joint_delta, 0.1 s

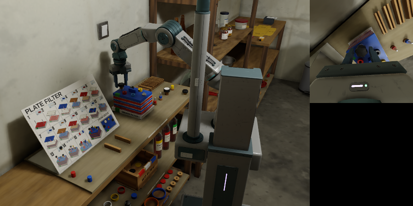R joints -79 49 -18 69 15 64 17, 281 596 160, 0 0 -100, 70 -72 0, 46. Torso joints 528. Base. Camera -1087 78 833, 85 20 -48, 23 -97 0

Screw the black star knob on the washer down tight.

R535494563499448496240500 B500500500
